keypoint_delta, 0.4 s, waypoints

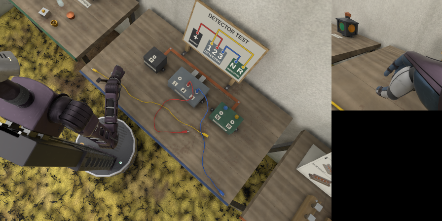R -293 1114 558, -33 83 45, 47 -26 84, 16, tips 13 19 104, 13 59 105, 6 37 62, -8 34 55, -18 33 50. Base. Camera 1204, 1 96 27, 100 -1 0

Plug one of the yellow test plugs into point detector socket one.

R398563543448474475446493468t500501500i500500500m500499499r500500500l500500500 B500500500
